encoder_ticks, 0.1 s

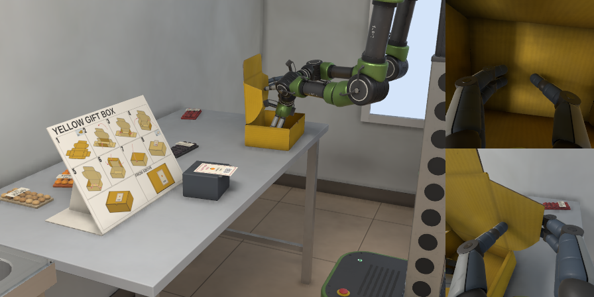R joints 14 0 88 79 -84 9, 599 -147 176, 84 48 -25, 49 -87 0, 39, tips 0 -29 145, 12 28 146, -12 28 146. L joints -23 -1 90 28 -62 107, 489 23 22, 25 9 -96, 11 -99 -7, 37, tips 0 26 145, 12 -28 146, -12 -28 147. Torso joints 695. Base. Camera -235 1911 632, 43 -85 -31, -89 -45 0
2212,2046,3051,2946,1087,2146,39,0,-29,145,12,28,146,-12,28,146,1783,2039,3076,2366,1348,3261,37,0,26,145,12,-28,146,-12,-28,147,695,0,0,2048

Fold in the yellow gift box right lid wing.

2187,1993,3108,2946,1189,2171,39,0,-29,145,12,28,146,-12,28,146,1780,2042,3057,2357,1356,3259,47,0,37,148,12,-28,146,-12,-28,146,694,0,0,2048
